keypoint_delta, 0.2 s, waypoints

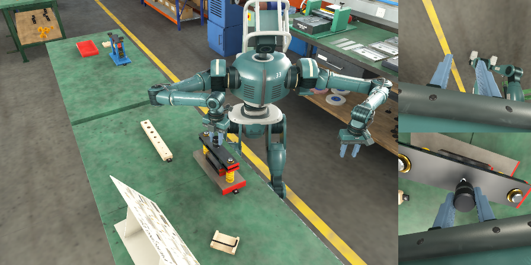R 42 875 1087, 0 100 0, 84 0 -54, 31. L 607 917 1019, 0 100 0, -100 0 2, 40. Base. Camera 1067, -2 61 80, 100 4 0

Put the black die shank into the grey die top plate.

R506514509526500483473500516 L500500500499500500499500500 B500501500
